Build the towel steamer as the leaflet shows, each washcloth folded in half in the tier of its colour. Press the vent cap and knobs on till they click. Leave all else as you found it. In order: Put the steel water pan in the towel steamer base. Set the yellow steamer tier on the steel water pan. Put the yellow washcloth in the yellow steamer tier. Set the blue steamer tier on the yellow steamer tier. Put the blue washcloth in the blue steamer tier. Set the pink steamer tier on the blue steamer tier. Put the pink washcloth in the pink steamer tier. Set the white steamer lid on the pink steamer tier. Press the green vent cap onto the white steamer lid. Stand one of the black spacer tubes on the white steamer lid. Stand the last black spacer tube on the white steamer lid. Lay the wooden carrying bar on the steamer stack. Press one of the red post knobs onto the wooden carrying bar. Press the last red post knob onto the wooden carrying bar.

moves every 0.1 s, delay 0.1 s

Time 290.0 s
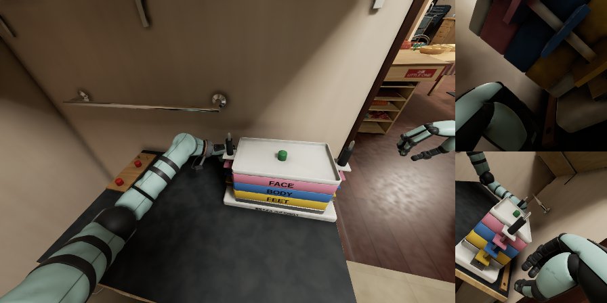C540 R605572325468594513416465542014t513526605i518553605m503553605e620559245 L501612369541590514412543480000t518463568i515460604m505464563e427591297 E514524

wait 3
L498499499
hold
L499498499
hold
hold
L501500499
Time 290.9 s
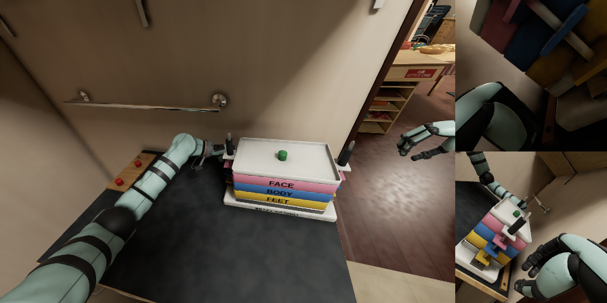C540 R605572325468594513416465542014t513526605i518553605m503553605e620559245 L500612369541590514412543480000t518463568i515460604m505464563e427591297 E514524

L502502499
L503503499501499499500
L503503500
L502502499500500500500
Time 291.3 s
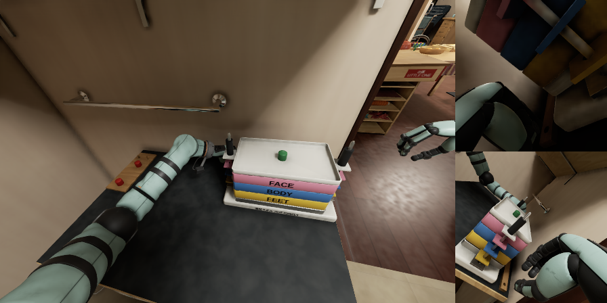C540 R605572325468594513416465542014t513526605i518553605m503553605e620559245 L501613369541590515413544479000t518463568i515460604m505464563e428592296 E514524

L500501499
L499501499
L499502499
L499502499
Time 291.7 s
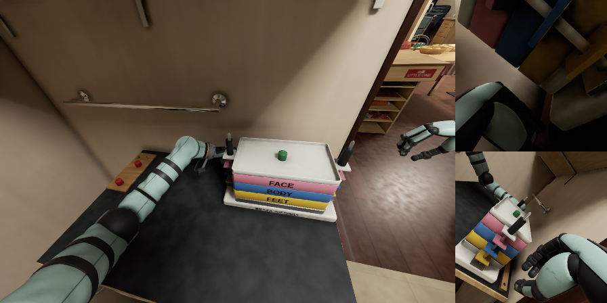C540 R605572325468594513416465542014t513526605i518553605m503553605e620559245 L502615369541590515412544479000t518463568i515460604m505464563e429592296 E514524

L499501499
hold
hold
hold
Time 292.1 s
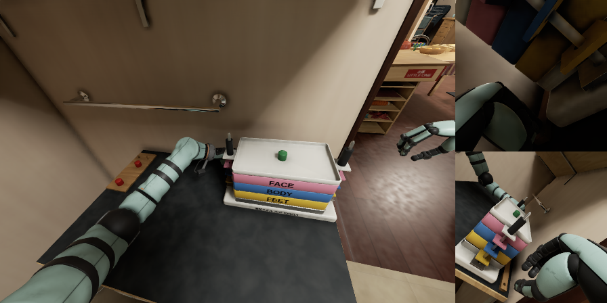C540 R605572325468594513416465542014t513526605i518553605m503553605e620559245 L502616369541590515412544479000t518463568i515460604m505464563e429593296 E514524

L499499499
L499500499
hold
L499500498
Li500499500
hold
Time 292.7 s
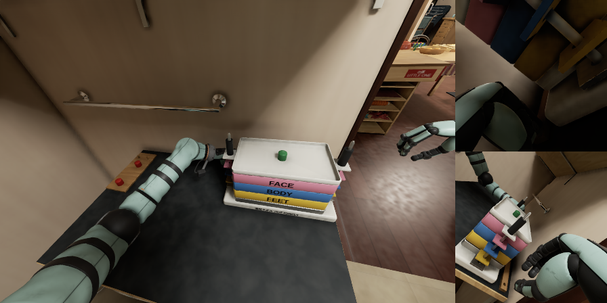C540 R605572325468594513416465542014t513526605i518553605m503553605e620559245 L502617369541590515413544479000t518463568i514460605m505464563e429593296 E514524

hold
L495499499i500498501
L488499499499499501500
L481499499499499503500
L476499500499499503500i500501499
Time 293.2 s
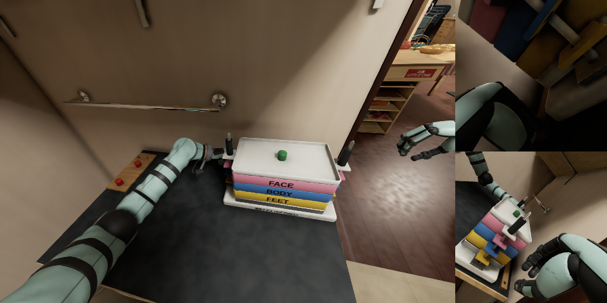C540 R605572325468594513416465542014t513526605i518553605m503553605e620559245 L499617369540590515412543478000t518463568i514457605m505464563e428593296 E514524

L474499500499499503500i500502499
L474499500498498503500i500503499
L475499501498498503500
L475499500499498503500
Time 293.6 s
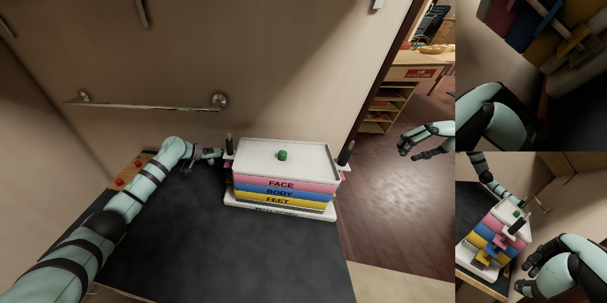C540 R605572325468594513416465542014t513526605i518553605m503553605e620559245 L488617370536592513411538475000t518463568i514460605m505464563e421592295 E514524

L474499500499497503500
L474499500499497503500
L475499500499496503500
L475499500499496503500
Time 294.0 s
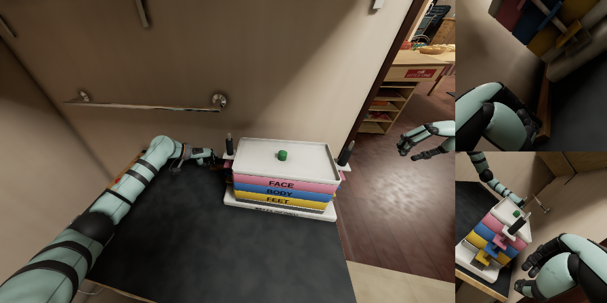C540 R605572325468594513416465542014t513526605i518553605m503553605e620559245 L477617370531594514410534471000t518463568i514460605m505464563e415590293 E514524

L475499499499496503500
L475499499499496503500
L475499500500496503500
L475499500500496503500
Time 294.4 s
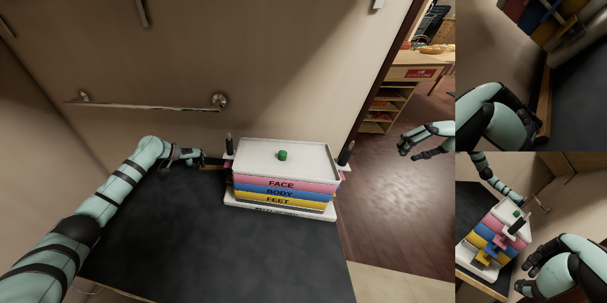C540 R606572325468594513416465542014t513526605i518553605m503553605e620559245 L466617371526596514411529465000t518463568i514460605m505464563e409589291 E514524

L475499500499496503500
L475499500499496503500
L475499499499496503500
L475499499499496503500i500499500
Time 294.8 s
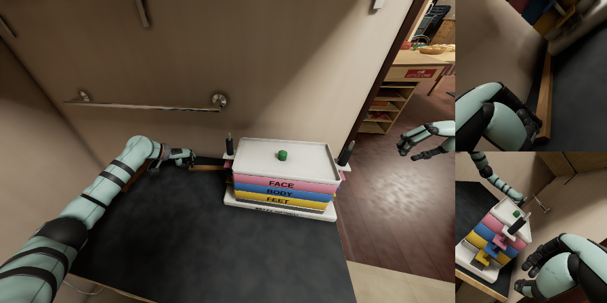C540 R606572325468594513416465542014t513526605i518553605m503553605e620559245 L455617371521597515412525460000t518463568i514460605m505464563e403587289 E514524

L475499500499496503500
L475499500500496503500
L476499500500496503500
L475499500499496503500
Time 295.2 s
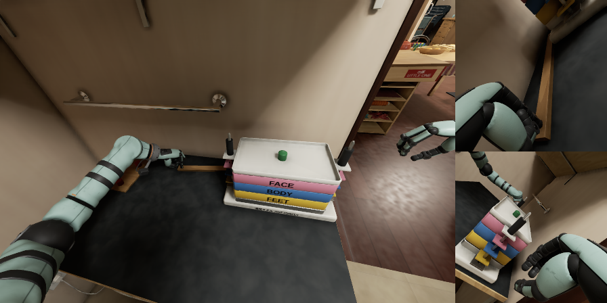C540 R606572325468594513416465542014t513526605i518553605m503553605e620559245 L444617371515598515414521454000t518463568i515461604m505464563e398585286 E514524

L475499499499496503500
L475498499499496503500
L476499500499496503500
L476499500500496503500i499497500
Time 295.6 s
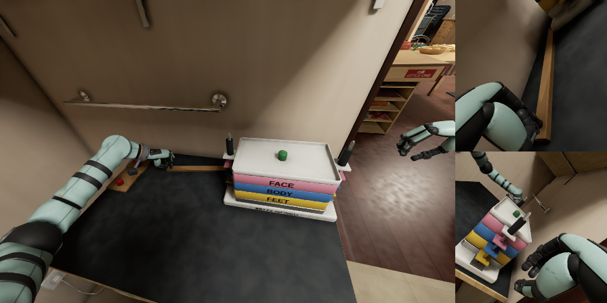C540 R606572325468594513416465542014t513526605i518553605m503553605e620559245 L433617372510598514416516449000t518463568i515461604m505464563e394583284 E514524

L476499500500496503500
L476499499499496503500
L480498499499496503500
L486498500i499497500
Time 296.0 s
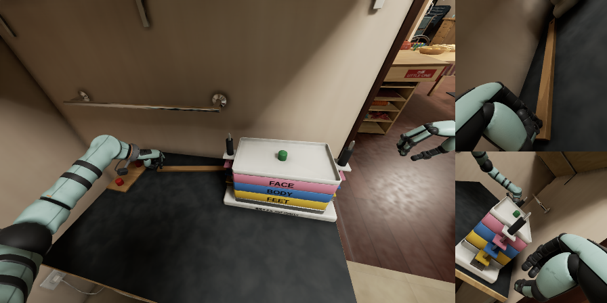C540 R606572325468594513416465542014t513526605i518553605m503553605e620559245 L423617372505599514418512443000t518463568i515461604m505464563e391581283 E514524

L493499500500499501500i499496500
L498499499
Li499495501
Li499495501
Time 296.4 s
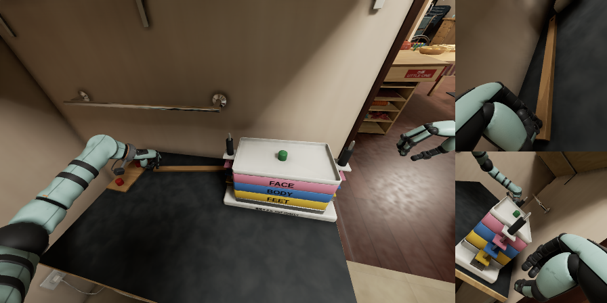C540 R606572325468594513416465542014t513526605i518553605m503553605e621559245 L420617372503599513419511442000t518463568i514460604m505464563e390580283 E514524

Li499494501
Li499494501
L501499499i499494501
L502499499i499494501
hold
Li499494501
hold
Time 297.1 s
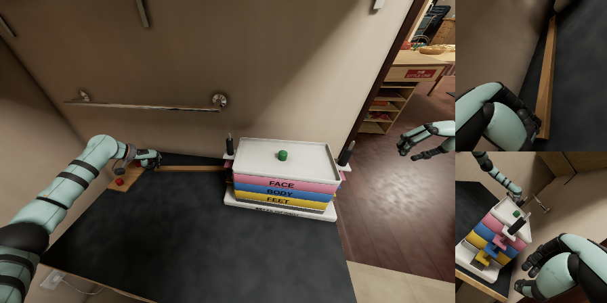C540 R606572325468594513416465542014t513526605i518553605m503553605e621559245 L421617372503599513419511442000t518463568i514458605m505464563e391580283 E514524

hold
L500492499
L501485499500499500500
L509484498499494500500i500499500
L517487497499488499500i500502499
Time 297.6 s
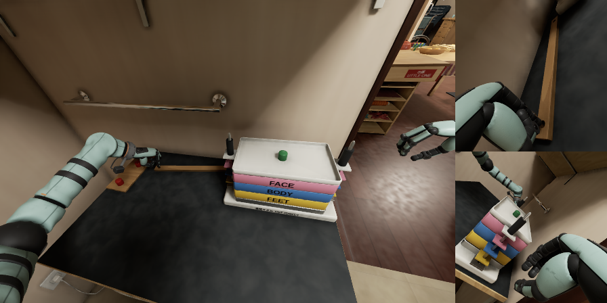C540 R606572325468594513416465542014t513526605i518553605m503553605e621559245 L421614372503599513419511442000t518463568i514457606m505464563e390579282 E514524

L521490498498486499500i500503499
L523493498497485499500i500501500
L524495498498484500500
L523496498498485500500
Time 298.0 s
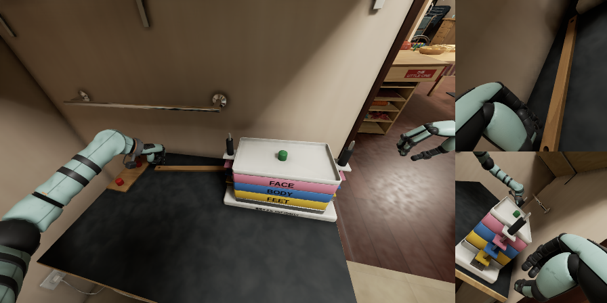C540 R606572325468594513416465542014t513526605i518553605m503553605e621559245 L430610372502599510433509426000t518463568i515461604m505464563e389576282 E514524

L523495498498485499500
L523495498498484499500
L523495498498484499500
L523495498497485499500
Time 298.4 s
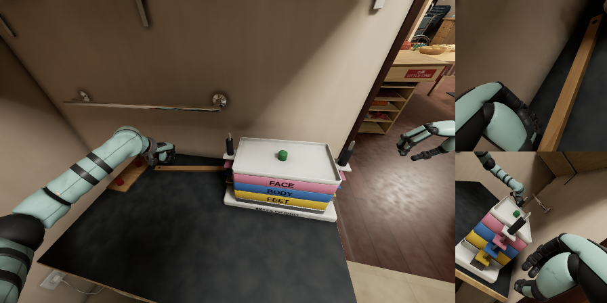C540 R606572325468594513416465542014t513526605i518553605m503553605e621559245 L440609371500600507452506412000t518463568i514460605m505464563e391575285 E514524

L523495498497485499500
L523495498498484499500
L523494498498484499500
L522495498498485499500
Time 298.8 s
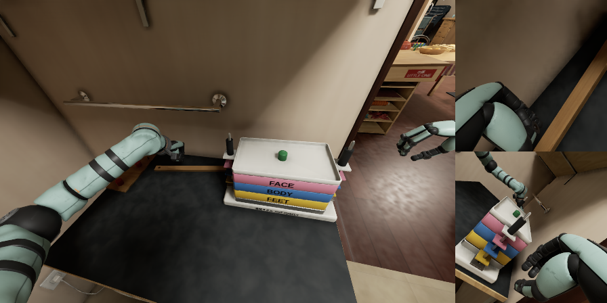C540 R606572325468594513416465542014t513526605i518553605m503553605e620559245 L450607370499600503474503403000t518463568i514460605m505464563e396576290 E514524

L519496498498488499500
L513496498499491499500
L506497498
L502498499500499500500
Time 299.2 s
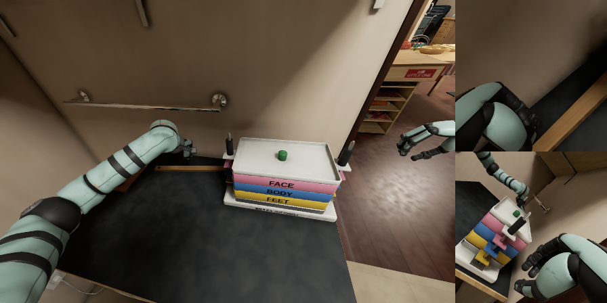C540 R605572325468594513416465542014t513526605i518553605m503553605e620559245 L458606370500600500493500400000t518463568i514460605m505464563e403576295 E514524

hold
hold
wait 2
L498498498
hold
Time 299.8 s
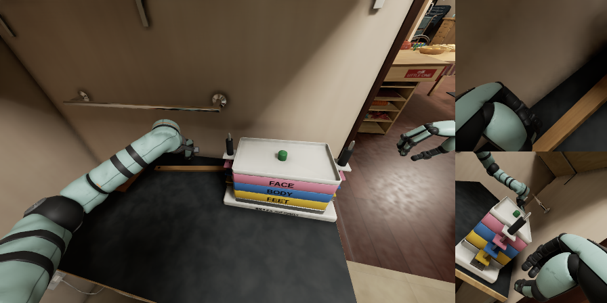C540 R606572325468594513416465542014t513526605i518553605m503553605e620559245 L459606370500600500494500400000t518463568i514460605m505464563e404576295 E514524

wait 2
Lt500500502i500497501
Lt499501515i499486503m500499509
Lt497516532i500468503m499490527
Lt496536535i501458500m499465540
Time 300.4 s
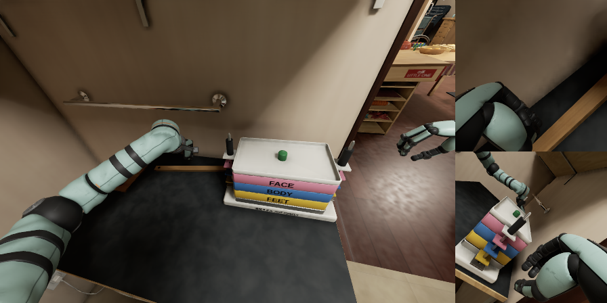C540 R606572325468594513416465542014t513526605i518553605m503553605e620559245 L458606370500600500494500400000t518463571i514457606m505464564e403576295 E514524

Lt496545523i503462497m499453534
Li504475496m500456517
Lt499520498m500475502
Lm500488499
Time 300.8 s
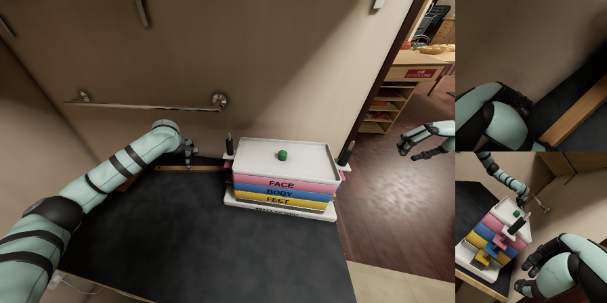C540 R606572325468594513416465542014t513526605i518553605m503553605e620559245 L458606370500600500494500400072t513503605i516415605m504423606e403576295 E514524

hold
hold
hold
L499499499t500498501i500501500m500501500
L499502499t500489501i500507501m500506500
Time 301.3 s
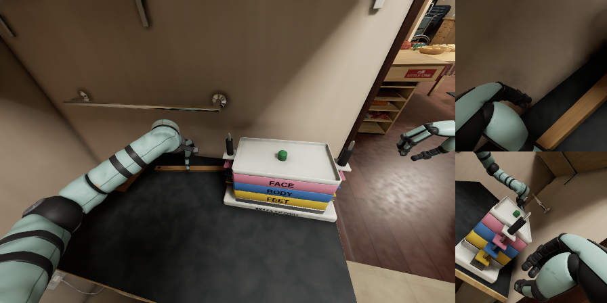C540 R606572325468594513416465542014t513526605i518553605m503553605e620559245 L458606370500600500494500400081t513511603i518412605m504411605e403576295 E514524

L500505499t500484501i500512500m500512500
L500506499t500486501m500512500
L500506499t499489500m500512500
L500506499t499495500i500506499m500512500
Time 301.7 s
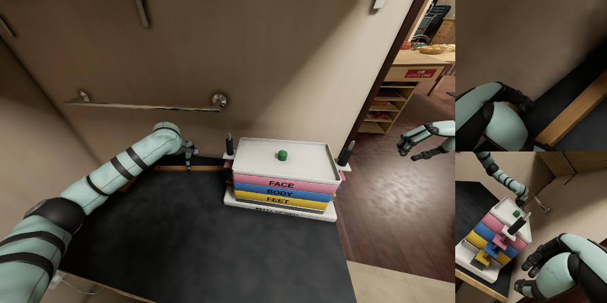C540 R606572325468594513416465542014t513526605i518553605m503553605e620559245 L458608370500600500494500400062t513497605i518424606m504421605e404577294 E514524

L499506499t500494500m500505500
L499507499t500496500i500506500m500505500
L500506500t500498500i500502500m500501500
L500503500t500494500i500504500m500503500
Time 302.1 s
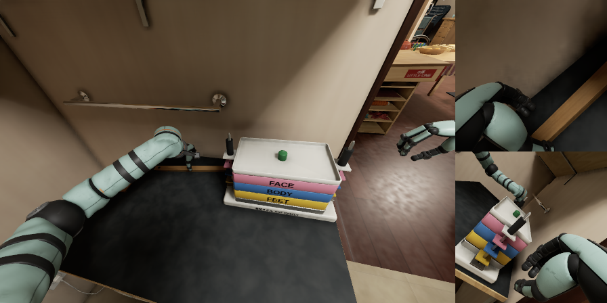C540 R606572325468594513416465542014t513526605i518553605m503553605e620559245 L458612370500600500494500400048t513490605i518430605m504430605e404579294 E514524

Lt500500499i500501500m500501500
Lt500496500i500504500m500502500
Lt500502500i500501500m500501500
Lt500498500i500503500m500503500
L500500498t500498500m500501500
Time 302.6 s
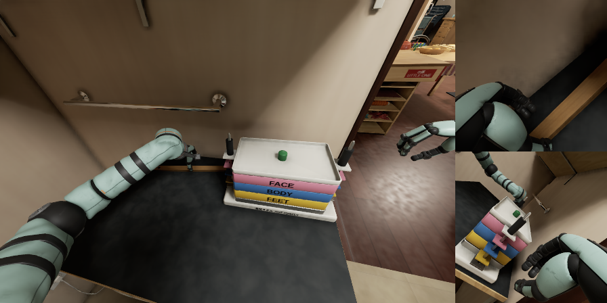C540 R606572325468594513416465542014t513526605i518553605m503553605e620559245 L458613370500600500494500400041t513487604i518434605m504433605e404579294 E514524

L501503498499500500500t500493499i500504499m500502499
L501504498t500499500i500501500m500501500
L501504498500501500500t500496500i500503500m500502500
L500504498t500502501i500499501
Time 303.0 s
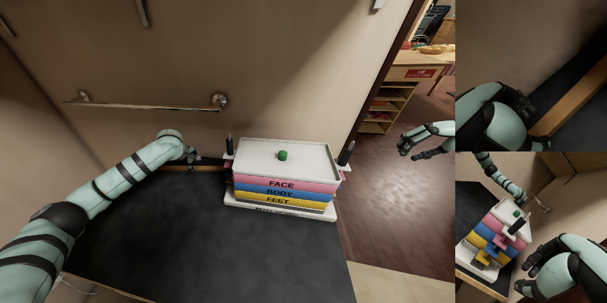C540 R606572325468594513416465542014t513526605i518553605m503553605e620559245 L459615370500600499494499400035t513483604i518437605m504435605e404580294 E514524

L500503499t500502500
L500502499i500499500
L500502499
L499502499
